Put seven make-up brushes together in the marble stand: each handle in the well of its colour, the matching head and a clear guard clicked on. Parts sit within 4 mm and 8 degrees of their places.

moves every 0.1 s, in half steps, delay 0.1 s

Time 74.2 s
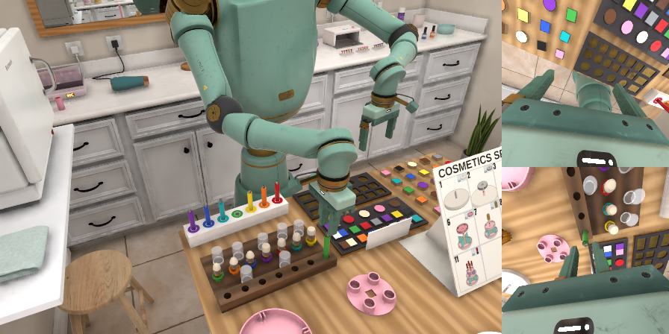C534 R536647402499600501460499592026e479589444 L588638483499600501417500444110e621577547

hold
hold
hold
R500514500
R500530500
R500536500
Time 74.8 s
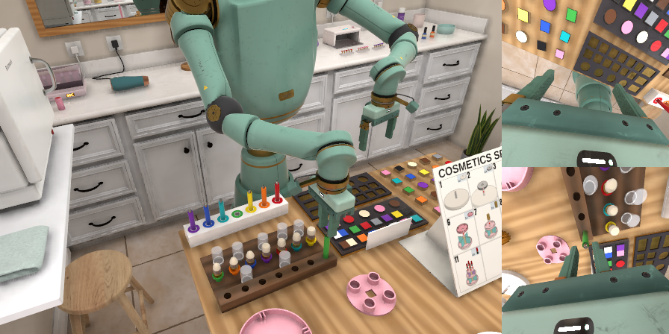C534 R536650402499600501460499592026e479589444 L588638483499600501417500444110e621577547

R500534500
R500530500
R500526500
R498518501
R499510502
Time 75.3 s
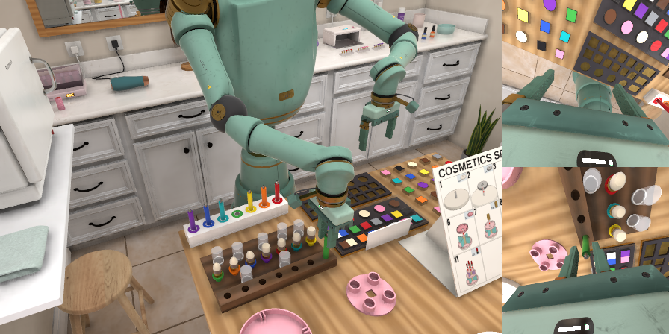C534 R536658401499600501460499592026e481589445 L588638483499600501417500444110e621577547

hold
R500500500
R500500500500500500474
hold
hold
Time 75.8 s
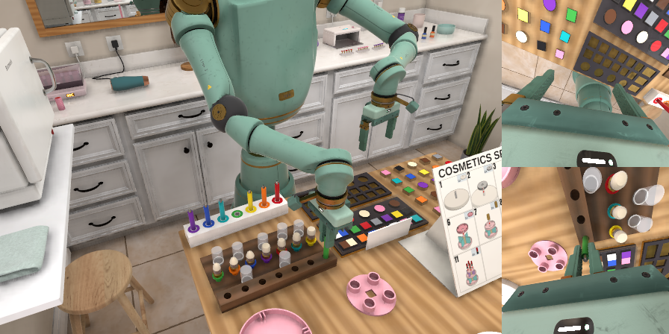C534 R536658402499600501460499592012e481589445 L588638483499600501417500444110e621577547

hold
R500496500
R500484500
R498466501
R499446502
R491432506
R466434526
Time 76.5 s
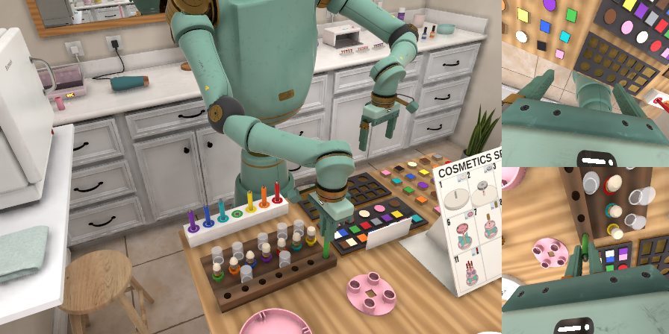C534 R536650402500600500460500592012e478590445 L588638483499600501417500444110e621577547

R436450548
R417468562
R411480563
R410490566502498501500
R411494568
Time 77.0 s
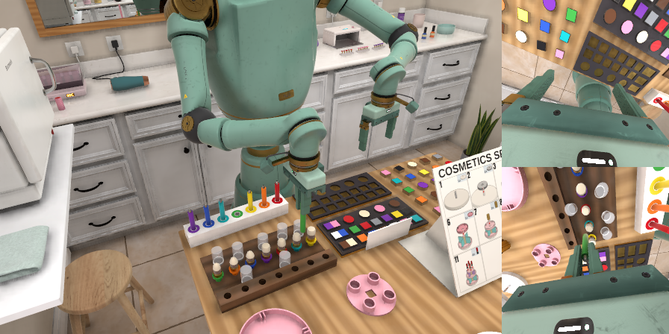C534 R518639415500600499460501592012e454599451 L587638483499600501417500444110e621577547

R409498568
R409502568e400500535
R411506568e402496543
R412510565e405492548
R421514559e414488550
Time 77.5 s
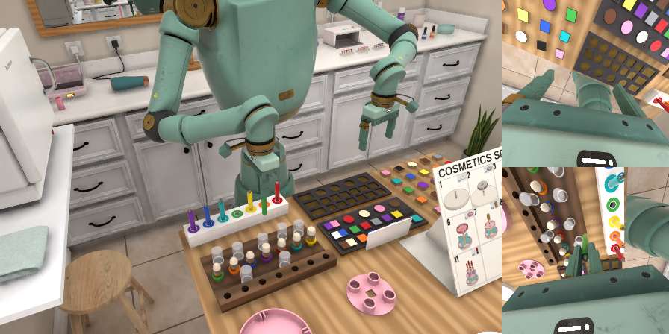C534 R494639432500600499459501591012e427599461 L588638483499600500417500444110e621577547

R431516552502498501500e428486548
R446520539e447490543
R462522527
R479520514
R491518506
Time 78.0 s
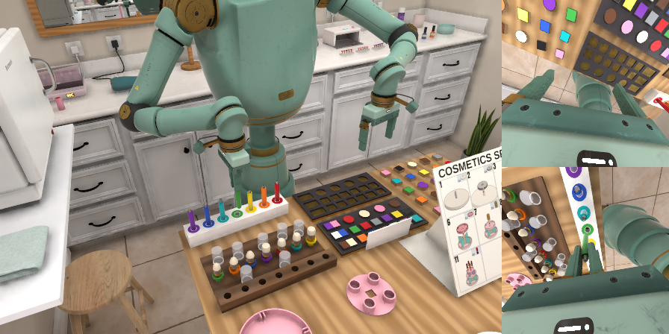C534 R480644443500600501459499591012e414597471 L587638483499600500417500444110e621577547

R499514502
R500508500
R500504500
hold
hold
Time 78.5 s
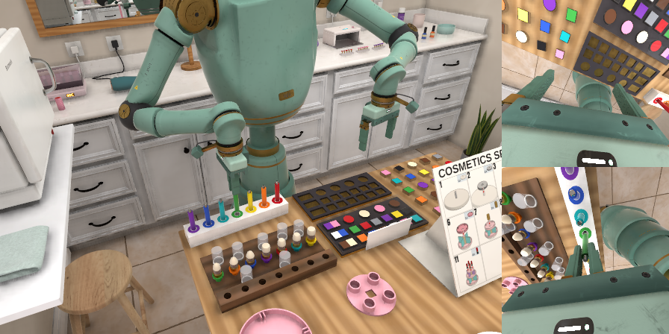C534 R479647443499600501459499591012e414598472 L588638483499600500417500444110e621577547

hold
R500506500
R500510500
R498514501498500501500
R498514501
R500516500
